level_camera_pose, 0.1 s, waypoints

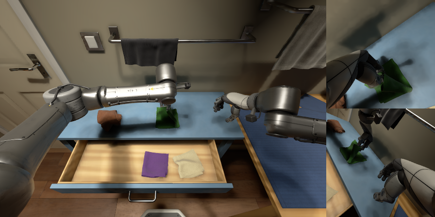R 263 464 394, -6 99 11, -47 -12 87, 47, tips 13 19 134, 25 82 135, 7 82 135, -11 83 132. L 22 518 475, 3 95 -30, 9 -30 -95, 0, tips 18 -45 133, 25 -59 135, 7 -58 134, -11 -53 132. Base. Head 0 47. Camera 1412, 0 73 68, 100 0 0
R566616349494599511453488587047t500500500i500500500m500500500r500500500 L506630369503595470509470405000t500500500i500500500m500500500r500500500 B500500500 E500500

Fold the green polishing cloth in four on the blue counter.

R566616349494599511453487587046 L506632371503595468510468406000t500493497i499507497m500502499 E499500
